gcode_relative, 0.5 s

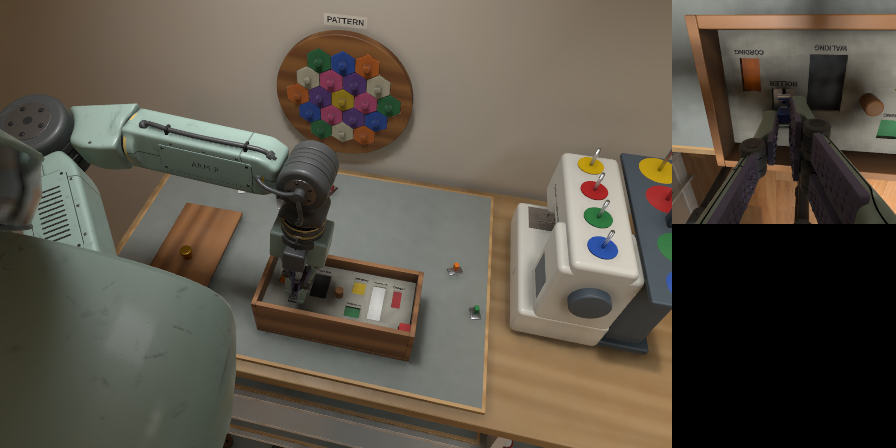R 503 -106 99, -6 11 -99, 0 -99 -11, 9. Base. Camera 70 -277 788, 64 15 -76, 23 -97 0

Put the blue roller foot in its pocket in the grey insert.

G91 G1 X-3.0 Y5.0 Z-4.0 A-6.4 B-3.4 C0.1 S0.0
